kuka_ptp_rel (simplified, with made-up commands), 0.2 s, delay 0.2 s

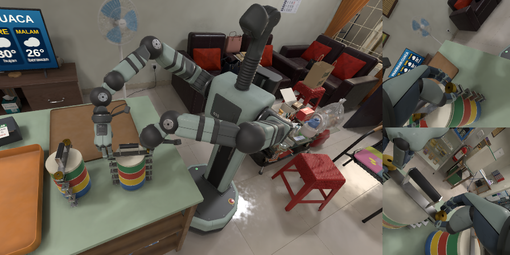R joints 131 26 31 78 11 -40 -69, 603 -160 215, -1 -1 -100, 54 84 -1, 24, tips 12 21 104, 20 58 106, 6 58 106, -9 35 47. L joints 114 5 73 69 47 -52 -115, 477 -82 213, -1 0 -100, 39 92 0, 25, tips 12 -21 104, 20 -60 105, 6 -58 105, -8 -34 49. Torso joints 680. Base. Camera 776 329 810, -59 -45 -67, -71 69 15

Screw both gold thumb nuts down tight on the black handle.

R: PTP_REL {A1 -4.23, A2 -2.52, A3 0.20, A4 -8.81, A5 -4.67, A6 -10.67, A7 -5.35}
R: GRIP(29.4)
R: SET_middle({middle_x 0.0, middle_y -1.1, middle_z 0.8})
R: SET_ring({ring_x 0.0, ring_y -1.0, ring_z 4.1})
L: PTP_REL {A1 0.26, A2 1.42, A3 1.60, A4 5.31, A5 1.36, A6 9.36, A7 12.34}
L: GRIP(29.3)
L: SET_thumb({thumb_x -0.9, thumb_y -1.1, thumb_z 0.0})
L: SET_ring({ring_x 0.0, ring_y 0.0, ring_z 2.2})
